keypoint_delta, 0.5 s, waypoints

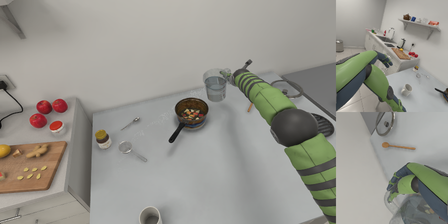R 258 618 918, -40 19 90, 59 80 9, 14, tips 8 27 146, 23 53 143, 8 60 145. L -25 468 -87, -4 62 78, 99 12 -5, 118, tips 15 27 141, 23 -110 144, 6 -110 144. Camera 1636, -6 69 72, 100 9 0

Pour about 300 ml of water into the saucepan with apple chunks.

R510535515548511517536483513t507507500i499496498m498493497 L500500500500501499500500499
